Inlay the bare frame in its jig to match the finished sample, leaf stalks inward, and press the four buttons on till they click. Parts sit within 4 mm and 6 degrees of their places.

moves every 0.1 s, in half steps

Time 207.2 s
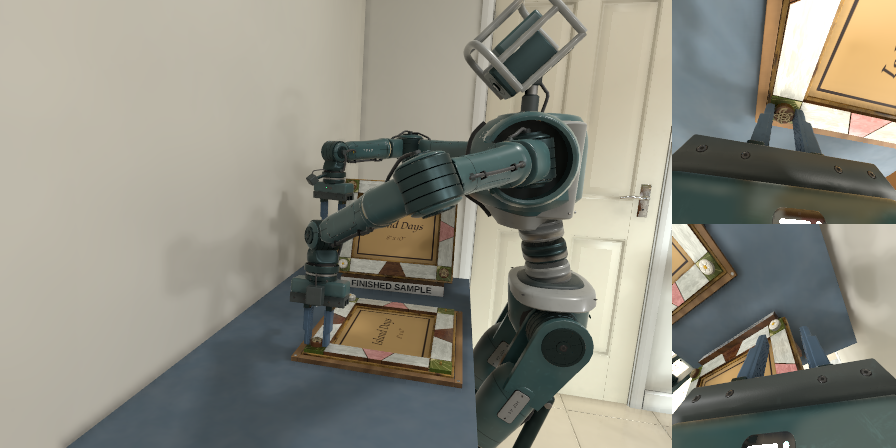C511 R498567583500600500416500554044e559508626 L493607466497599489596500473027e533519415

L499500502500500500510
L499500502500500500507
hold
hold
L501498498
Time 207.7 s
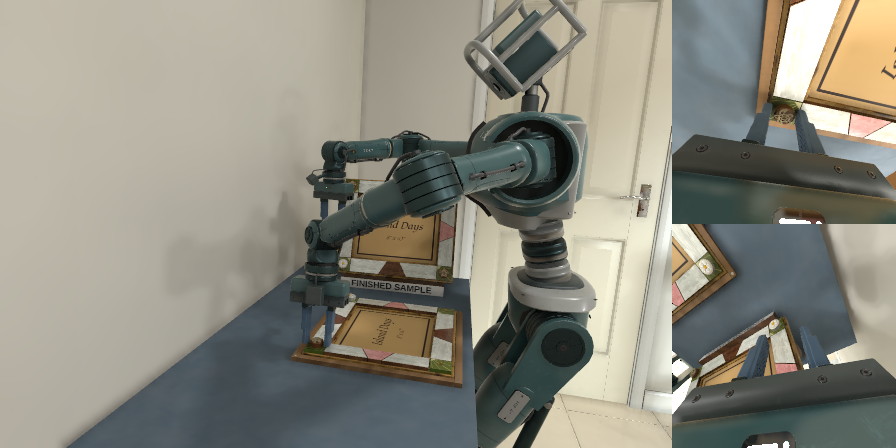C511 R498567583500600500416500554044e559508626 L493607466497599489596500473034e533519416

L501492498
L500488500
L500488500512500497500
L502490501523500492500
L501494498517500496500
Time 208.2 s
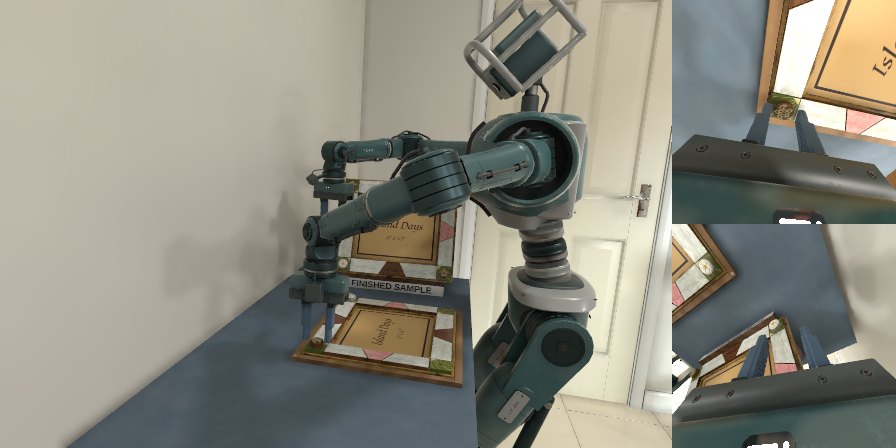C511 R498567583500600500416500554044e559508626 L494604466500600497596500473034e536518412

L500498500507500499478
hold
hold
hold
L500502500
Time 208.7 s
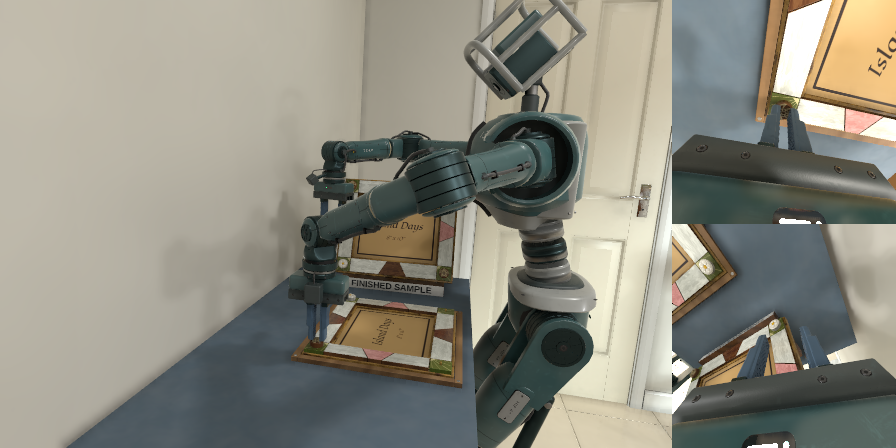C511 R498567583500600500416500554044e559508626 L494604466500600500596500474012e536518412

L500506500
L500512500
L500516500
L501524498
L501530498
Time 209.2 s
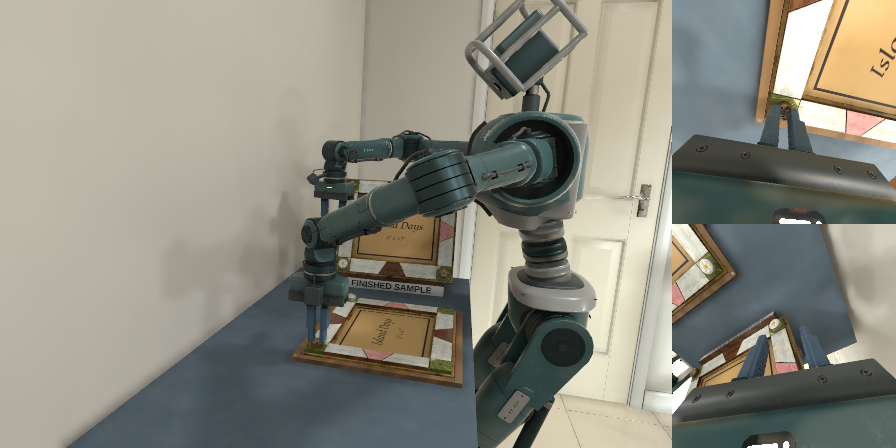C511 R499567583500600500416500554044e559508626 L494605466500600500596500474012e536518412

L501534498
hold
hold
L501518498
R496496498500504500500 L501500498
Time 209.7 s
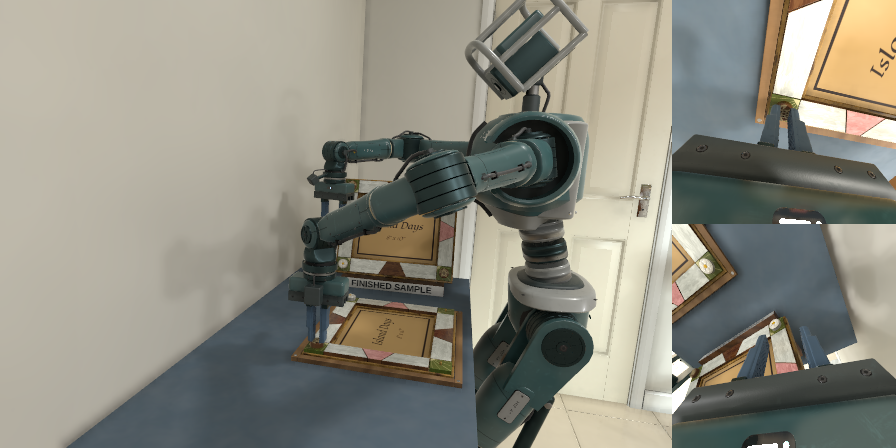C511 R499567583500600500416500555044e559509626 L494605466501600500596500473012e536518412

R505470498501522498500 L501486498
R516438498503544499500 L501472498e505484493
R522406499503566497500 L503462499499500502500e505482493
R526388500502584496500 L500460500499500502540e505482493
R527382503502590494500 L499466502500500500540
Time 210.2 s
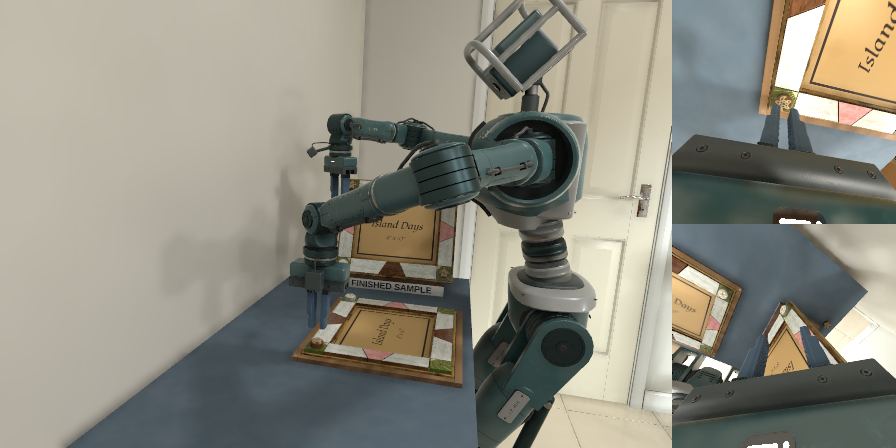C511 R504545582503600500458501591044e561499628 L493596466500600500596500474017e537515410

R522384510502592494500 L500474500500500500540
R512392527502594494500 L500486500500500500532
R504408552501592494500e526444505
R505444583498592495500e541454522 L500500500
R514478609498592495500
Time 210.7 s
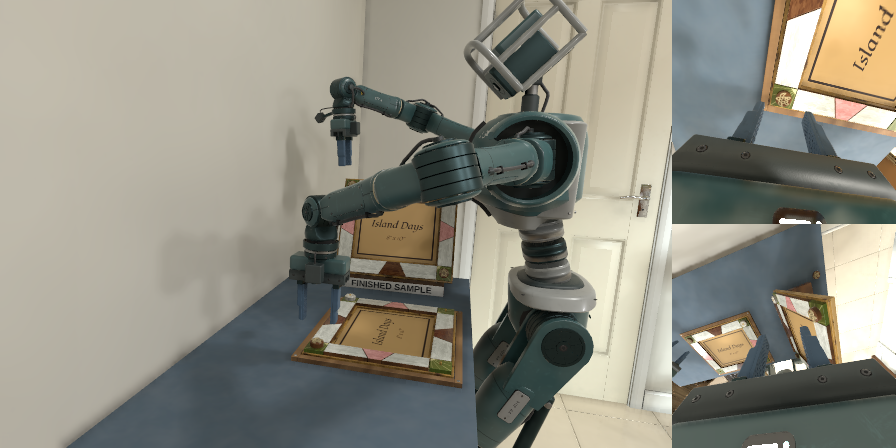C511 R507522596507600496543501590044e567484629 L494594466500600500596500474054e538514410

R528498617498592495500
R538508614497592497500
R541518607497590497500
R541530603497588497500
R533558590496576498500
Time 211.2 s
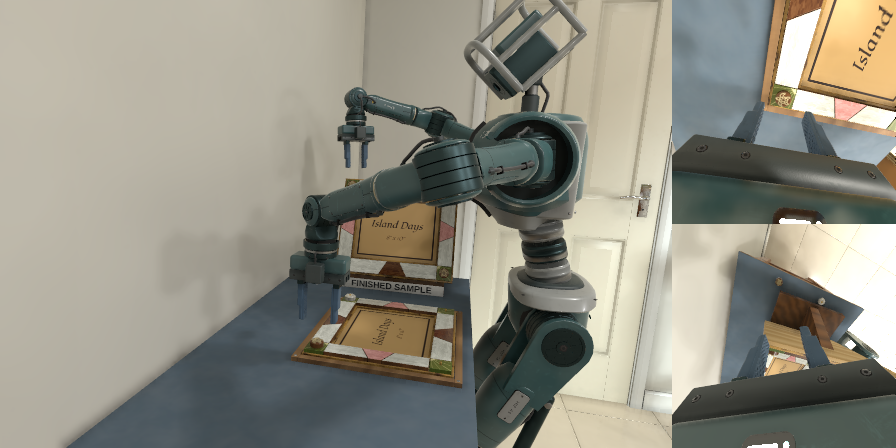C511 R516525624504599488594500534044e585489644 L494594466500600500596500474054e538514410

R524586569496556500500
R512606542494532498500
R500616520494510498500
R493622501496500500500
R490620489496498500500
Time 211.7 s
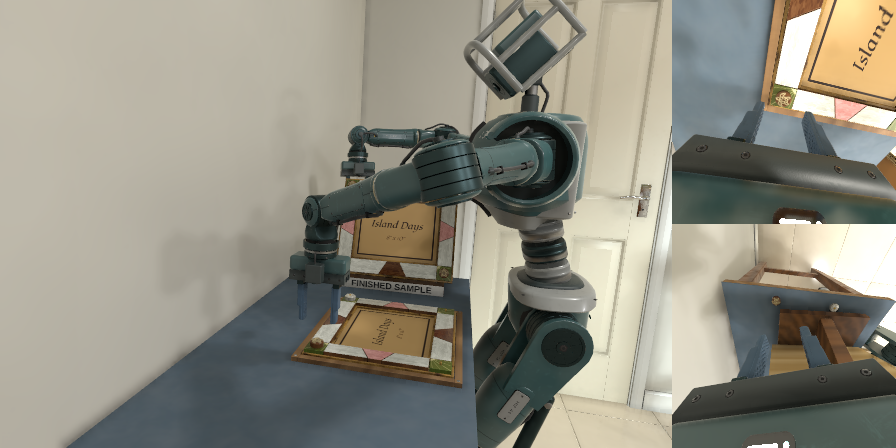C511 R519557634501598482600500507044e593501650 L494594466500600500596500474054e538514410

R486618483496498500500
R485620480496500500500
R485620480496500500500e474540489
R486618481496500500500e471538485
R487608484496500500500
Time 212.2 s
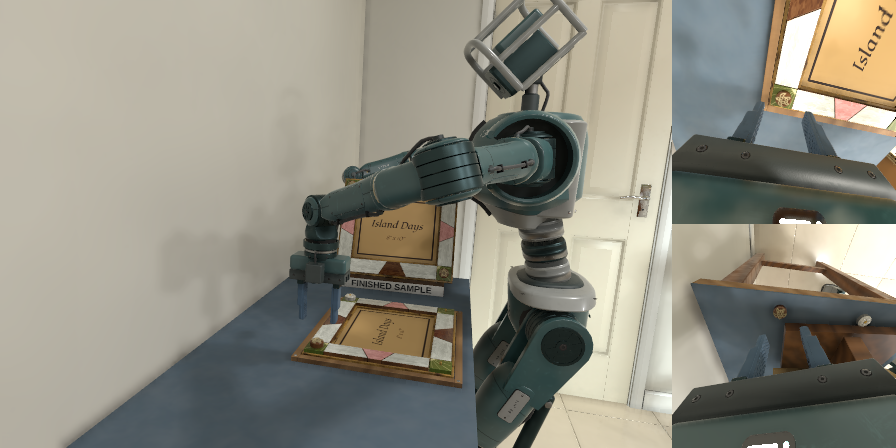C511 R515590629502597478600499508044e585513648 L494594466500600500596500474054e538514410

R490594487496500500500
R492574492
R495550496
R499526497499500502500
hold
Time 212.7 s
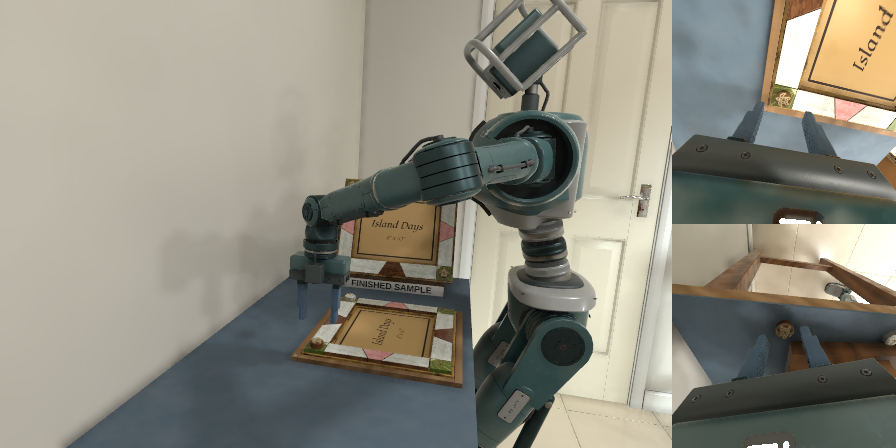C511 R513605628502597476600500508044e581521644 L494594466500600500596500474054e538514410

hold
hold
hold
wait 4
R500510496
R501520492
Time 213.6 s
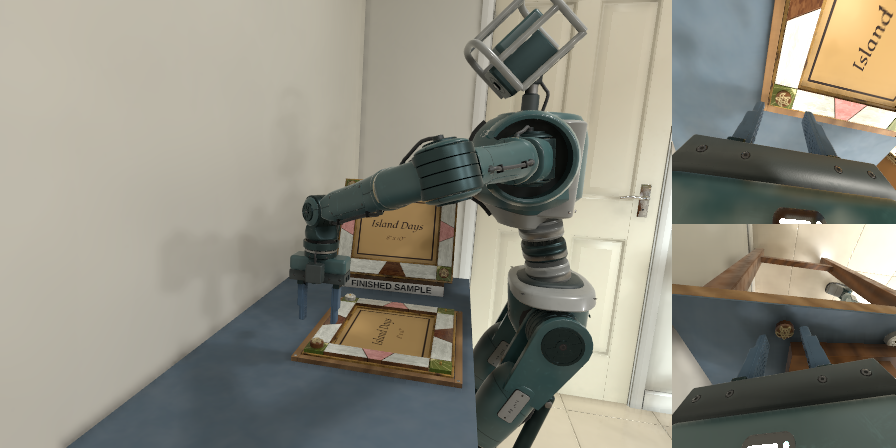C511 R513605627502597476600500508044e581522644 L494594466500600500596500474054e538514410

R502522494
R500518500
R500512500
R501506498500500500474
R500502500
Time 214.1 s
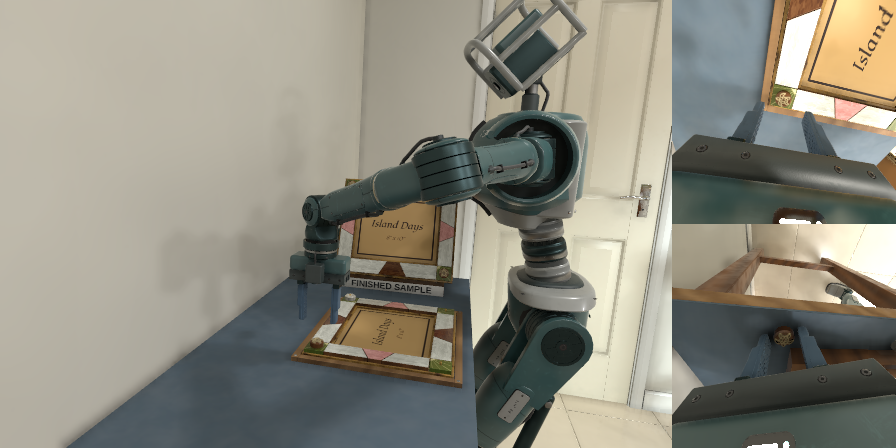C511 R514610627502597476600500508035e580524643 L494594466500600500596500474054e538514410

R500502500
hold
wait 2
R500498500
R500486500500500500490
R500472500
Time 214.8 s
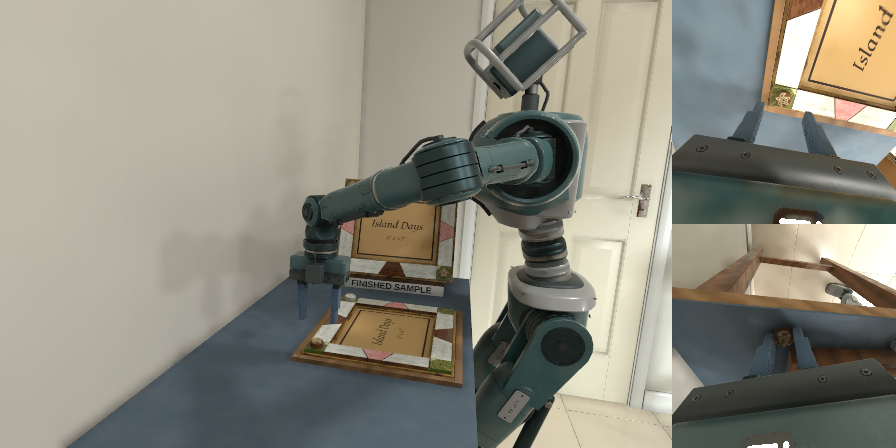C511 R514609627502597476600500508026e580523644 L494594466500600500596500474054e538514410

R499452502
R498432506503500499500
R496408509504500500500
R495388511504500500500
R494380515504500500500
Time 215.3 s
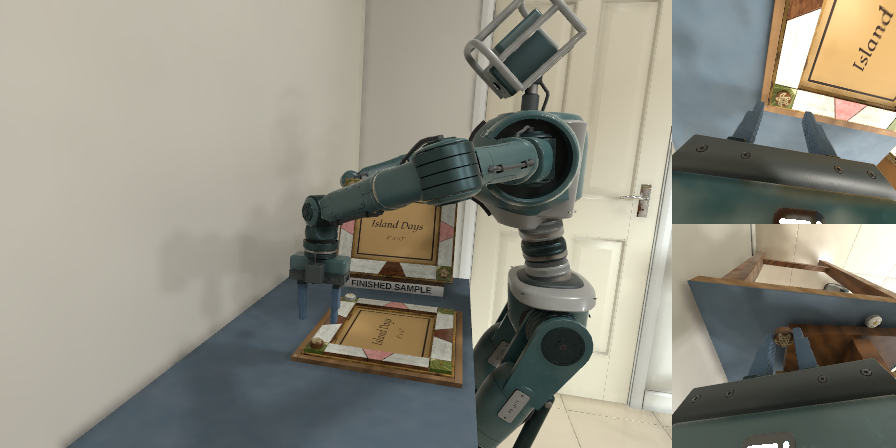C511 R513587628501598479600500508026e584514647 L494594466500600500596500474054e538514410

R492382514504500500500
R492382514505500498500e503448499
R492378514507500499500e500446496
R490380513506500501500e497448492
R488382508504500500500e490454487
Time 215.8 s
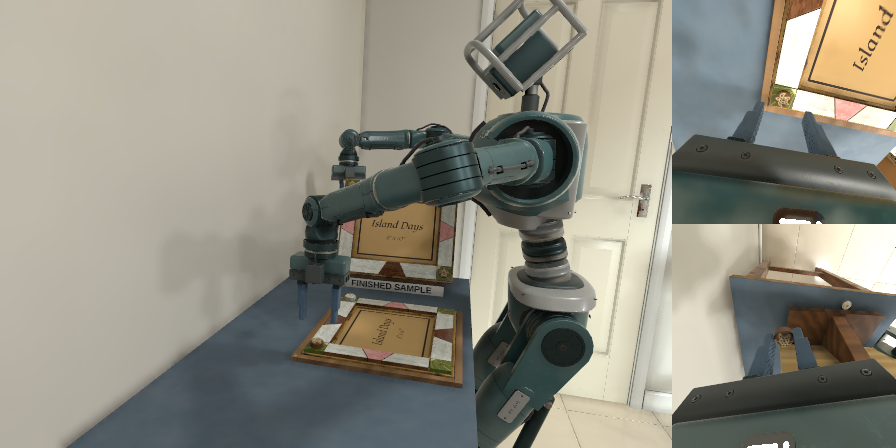C511 R511554632501599484600500507026e585500647 L494594466500600500596500474054e538514410

R486382496504500500500
R484384482506494501500
R483394460506470501500
R481410437506444501500 L500500500
R478438414506424501500
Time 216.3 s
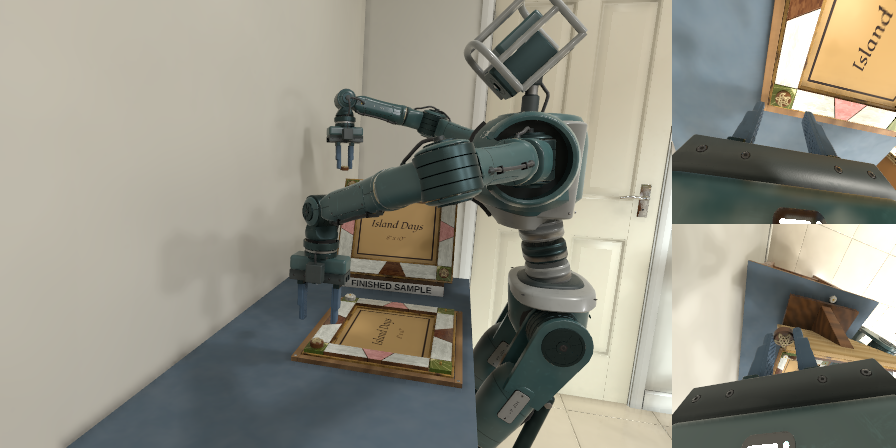C511 R507527626503599488597500523026e577488639 L494594466500600500596500474054e538514410

R477466396504414502500
R479498388504410502500
R481522387503408503500
R484548395500408504500e461510465
R489570406500408504500
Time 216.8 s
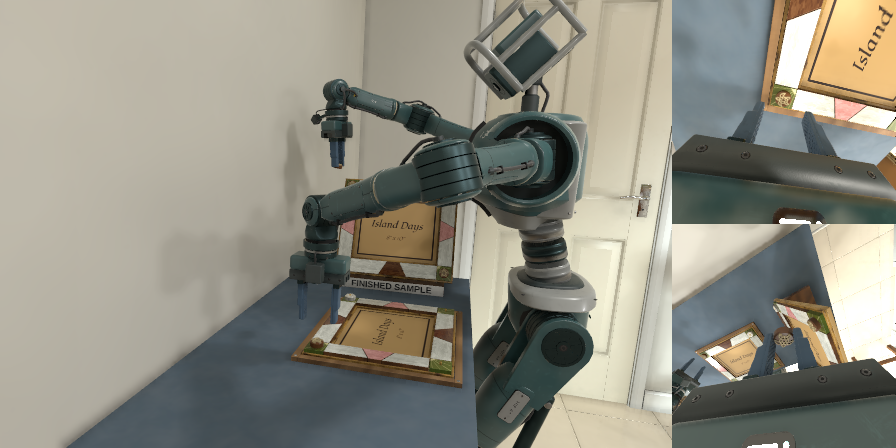C511 R501525594507600497541500591026e564486627 L494594466500600500596500474054e538514410

R498586419500408504500
R506596431499408506500
R519600441498410506500
R530602450498410504500
R536596461497418503500
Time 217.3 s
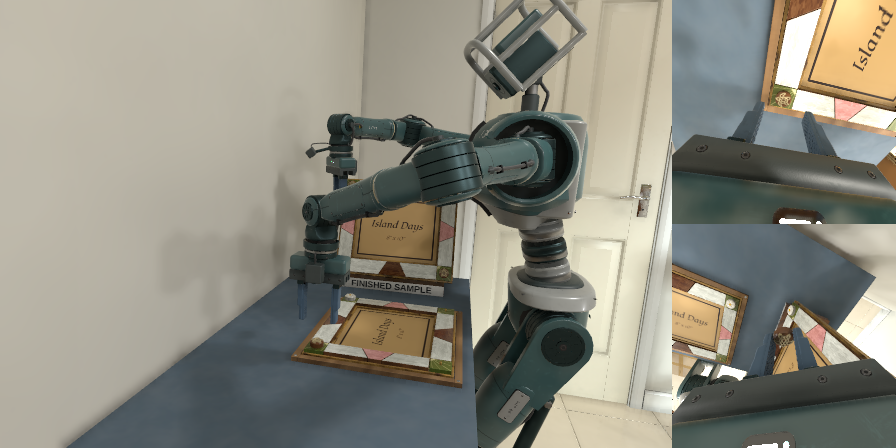C511 R504551576502600502457499590026e559498625 L494594466500600500596500474054e538514410

R537584470497430503500
R533562479497452503500
R525542487497474501500
R515522496498488499500
R504508500
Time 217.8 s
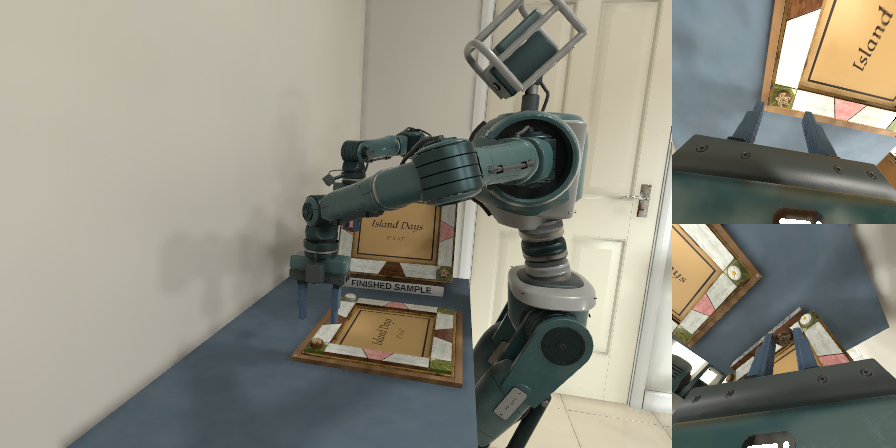C511 R511566571500600500425500566026e560506628 L494594466500600500596500474054e538514410

hold
hold
hold
B498503500
B494507500
B489513500
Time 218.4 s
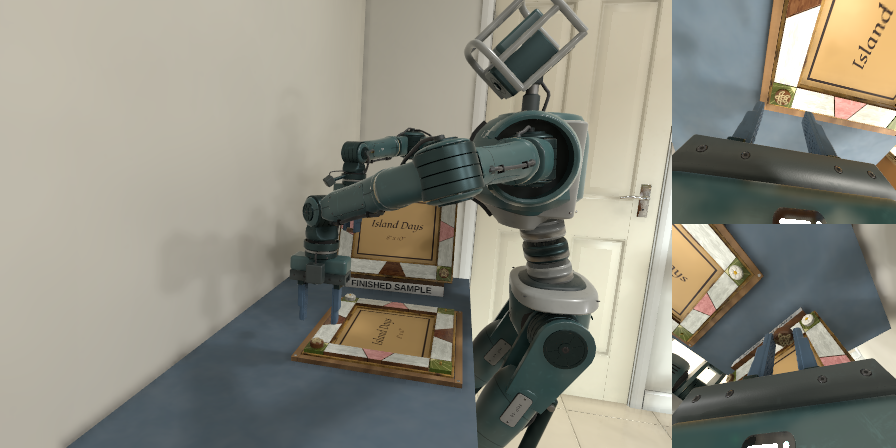C511 R512567570500600499425500566026e561506626 L494594465500600500596500474054e539514408

B484518500
B480522500
B478526500
B475529500
B472532500
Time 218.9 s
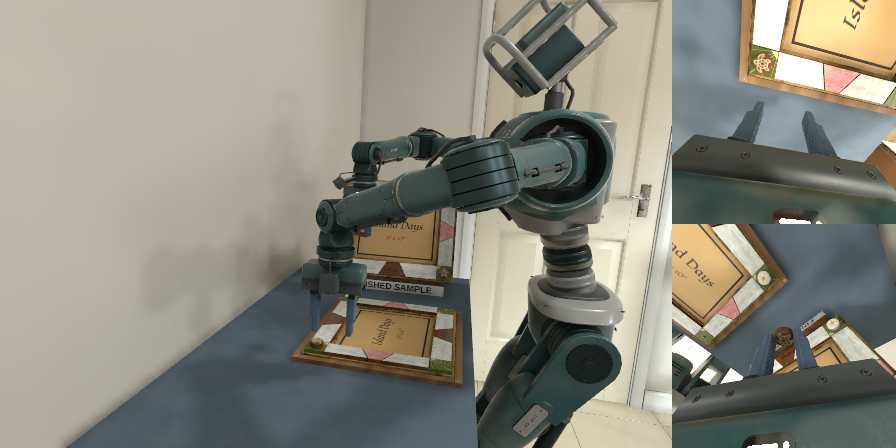C511 R519567555500600499425500566026e568506611 L502594450500600500596500474054e546514393

R501498498 B470534500
B469536500
B469536500
B469536500
B470535500
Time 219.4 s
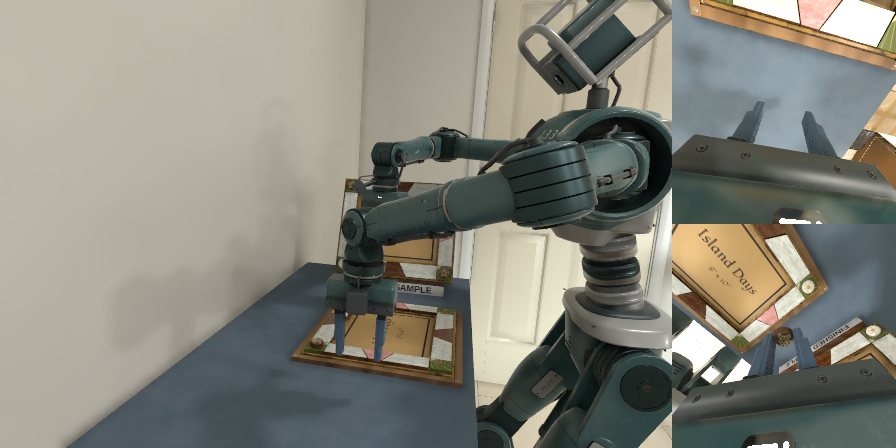C511 R530567533500600500425500566026e579506588 L512594428500600500596500474054e557514370

B471534500
B473531500
B476528500
B479524500
B483520500
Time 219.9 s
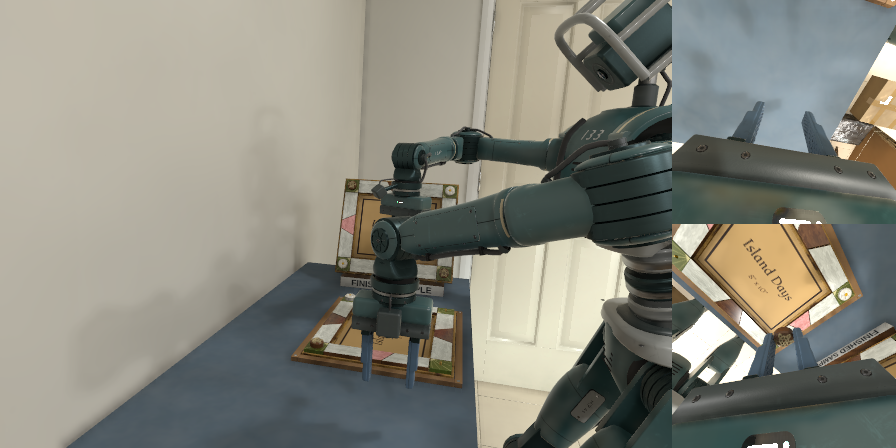C511 R540566511500600500425500566026e589506568 L523594406500600500596500474054e567514350

B487516500
B490511500
B495505500
hold
hold
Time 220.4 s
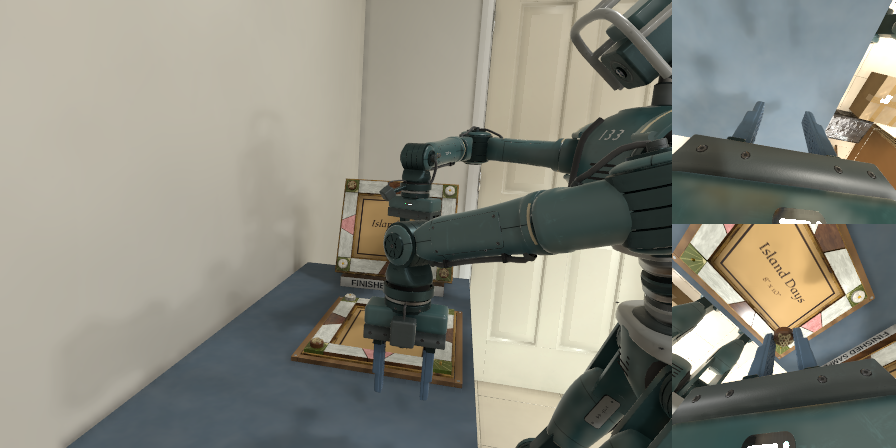C511 R543566505500600500425500566026e592506562 L526594400500600500596500474054e570514344

hold
hold
hold
hold
R510510507501480498500
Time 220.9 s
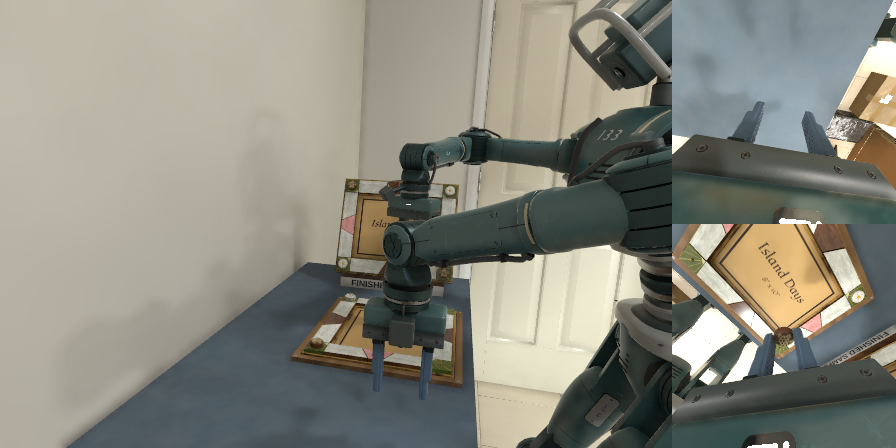C511 R543567506500600500425500566026e592506562 L525594401500600500596500474054e570514344

R521520511503460497500
R531528518505440498500
R536534522508426497500
R537536525508420497500
R538536523510418498500
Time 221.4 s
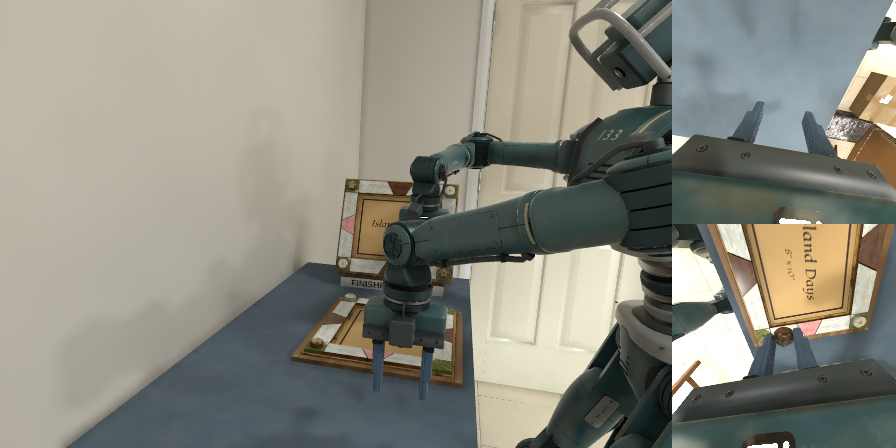C511 R551574511501600506401500514026e595509567 L525594401500600500596500474054e570514344

R536538522509418500500
R536538522508418501500e524504521
R534538521507418503500e525500524
R532538521507418505500
R532538521507418505500
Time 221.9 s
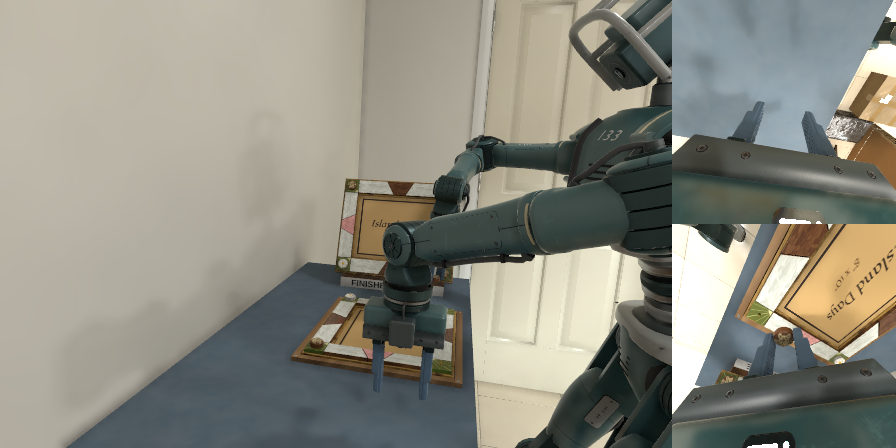C511 R561585517491599511420500440026e602510573 L525594401500600500596500474054e570514344

R533540519504418506500
R532542516504418506500
R529540513503420508500
R524540510503426508500
R518536508501438507500e530502517
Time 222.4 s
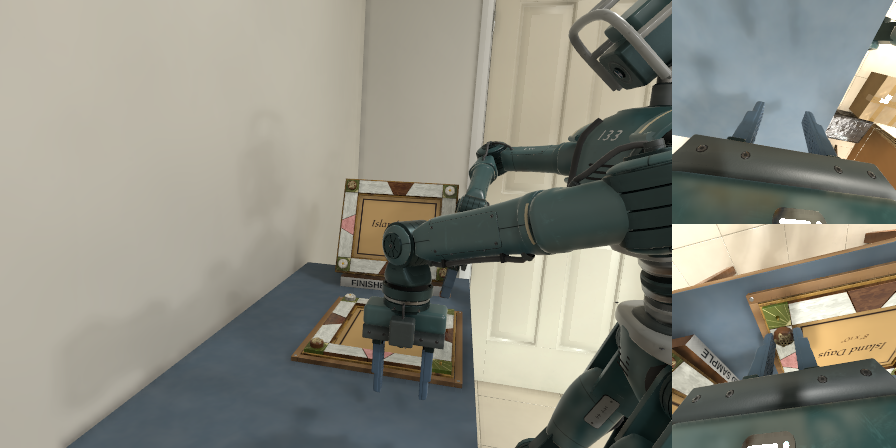C511 R568595521479598505476500403026e613514580 L525594401500600500596500474054e570514344

R513530506500458504500
R506522502499476502500
R502512501500490500500
hold
hold
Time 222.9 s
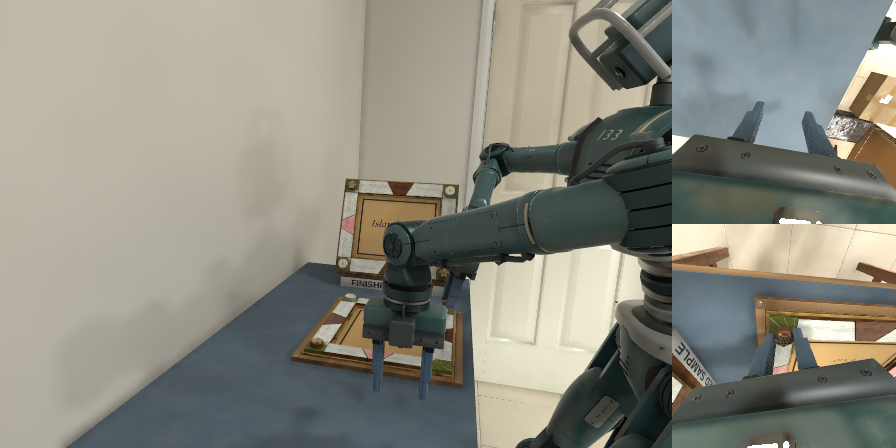C511 R570601522476597499505500400026e615514581 L525594401500600500596500474054e570514344

R497506501
R493514501502500501500
R496516500
R497512501
R500508500
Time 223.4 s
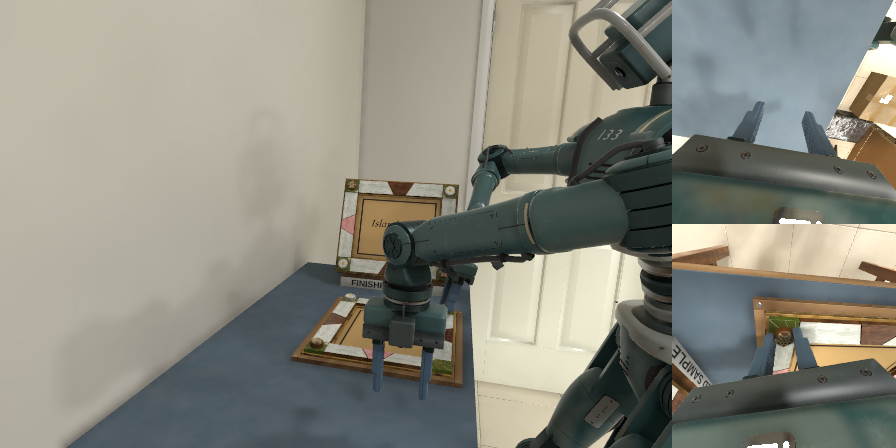C511 R569604522476597500505501400026e614516581 L525594401500600500596500474054e570514344

R500504500
hold
hold
R500500500499500502510
R500500500499500502508
R500500500500500500500
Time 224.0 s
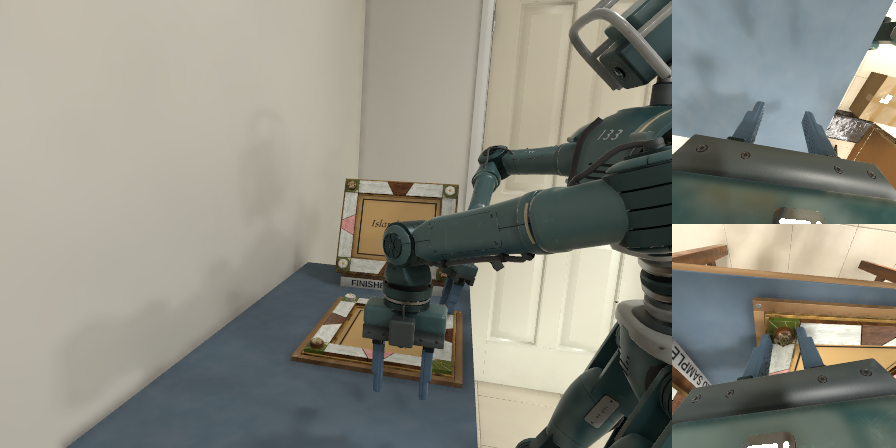C511 R569605522475597500505501400034e614516581 L525594401500600500596500474054e570514344

hold
hold
R500494500
R500488500500500496500
R501488503501500472500
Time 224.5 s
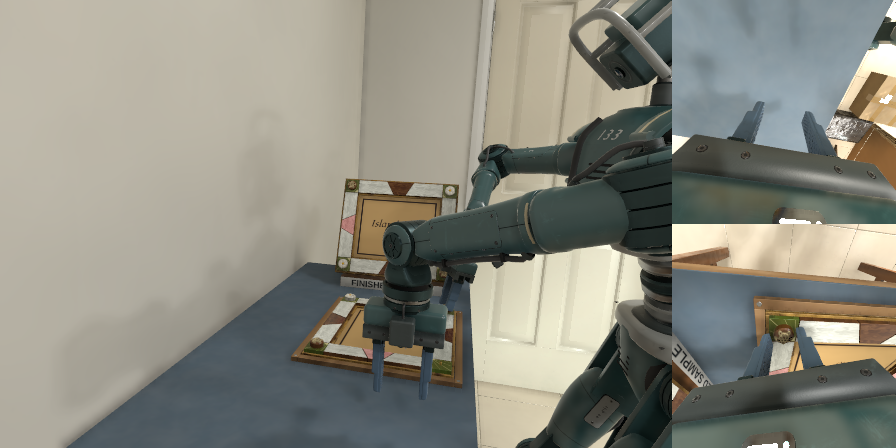C511 R570603522479598500505501400034e614516581 L525594401500600500596500474054e570514344

R501492503503500453500
R499494497501500463500
R501498498500500485478
R502500501
hold
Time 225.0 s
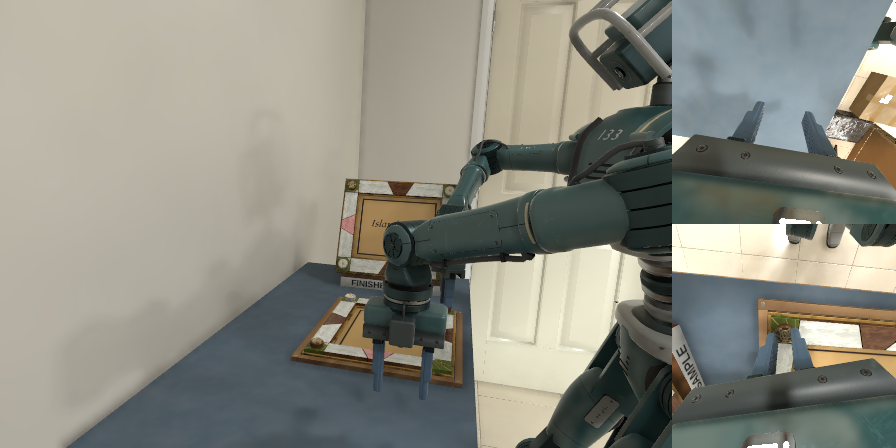C511 R570602522500600500505500400015e607512576 L525594401500600500596500474054e570514344

hold
hold
R500506500
R500512500
R500516500
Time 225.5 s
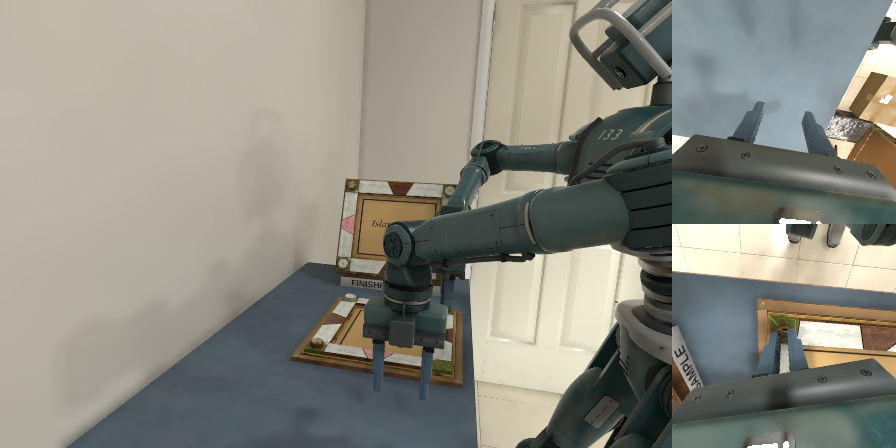C511 R570603522500600500505500400012e607513576 L526594401500600500596500474054e570514344

R500522500
R500528500
R500532500
R500534500498500499500
hold
hold
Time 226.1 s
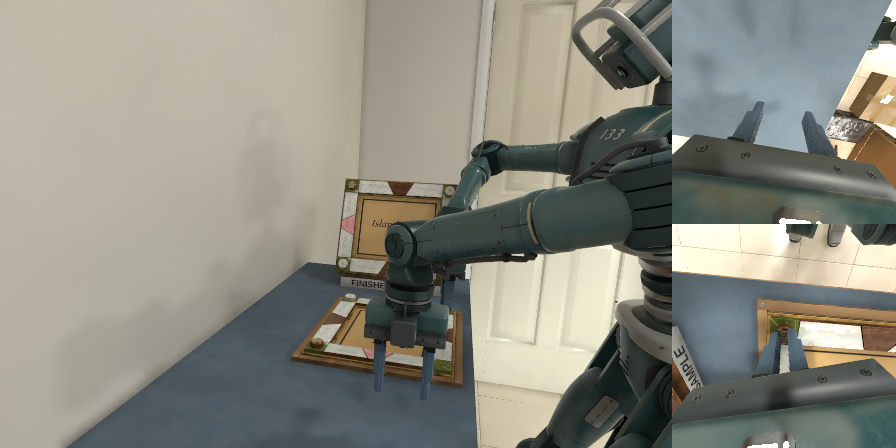C511 R570603522500600501505501400012e607513576 L526594400500600500596500474054e570514344

R500516500
R500498500
R500484500
R500470500499502502500
R500464500499516502500
